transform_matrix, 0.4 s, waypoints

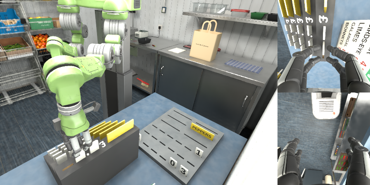R 315 -48 162, 0 0 -100, 0 100 0, 126, tips 18 -74 147, 18 74 147, -18 74 147, -18 -74 147. L 622 493 251, 3 -1 -100, 20 98 -1, 15, tips 19 15 146, 18 -16 147, -18 -15 147, -18 15 146. Base. Camera 814 840 678, -72 -46 -52, -56 83 4
right matrix: -1.000 0.000 0.001 0.315 0.000 1.000 0.001 -0.048 -0.001 0.001 -1.000 0.162; gripper: 0.126; thumb: 0.018 -0.074 0.147; index: 0.018 0.074 0.147; middle: -0.018 0.074 0.147; ring: -0.018 -0.074 0.147
left matrix: -0.979 0.200 0.029 0.622 0.200 0.980 -0.015 0.493 -0.031 -0.009 -0.999 0.251; gripper: 0.015; thumb: 0.019 0.015 0.146; index: 0.018 -0.016 0.147; middle: -0.018 -0.015 0.147; ring: -0.018 0.015 0.146
base: 0.000 0.000 0.000

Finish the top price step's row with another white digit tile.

right matrix: -1.000 0.000 0.002 0.314 0.000 1.000 0.001 -0.048 -0.002 0.001 -1.000 0.162
left matrix: -0.994 -0.094 0.056 0.556 -0.094 0.996 -0.002 0.545 -0.056 -0.007 -0.998 0.253; gripper: 0.016; index: 0.018 -0.015 0.147; middle: -0.018 -0.016 0.147; ring: -0.018 0.016 0.146
